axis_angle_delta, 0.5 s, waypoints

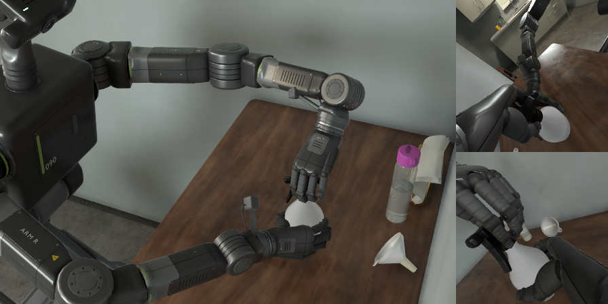R 625 146 66, -10 92 -39, 99 11 0, 79, tips 15 0 125, 21 94 126, 4 94 125, -12 92 122, -27 92 108. L 625 149 160, 0 0 -100, 20 98 0, 25, tips 15 -28 124, 21 -69 125, 4 -67 125, -12 -62 122, -28 -64 109. Camera 864 -711 990, -34 69 -63, 91 41 -4

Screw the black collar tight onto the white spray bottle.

right position: 0.0 0.0 0.0; rotation: 0.16 0.84 0.52 0.1; gripper: 6.5; thumb: 0.0 3.3 -0.2; index: -0.1 -1.7 0.1; middle: 0.0 -1.0 0.0; ring: 0.0 -0.4 0.0; little: 0.0 0.1 0.0
left position: -0.1 0.0 2.0; rotation: 0.01 0.06 1.00 3.3; gripper: 4.0; thumb: 0.0 1.1 0.0; index: -0.1 -0.9 0.0; middle: 0.0 -0.9 0.0; ring: 0.0 -1.3 0.0; little: 0.0 -1.3 0.0
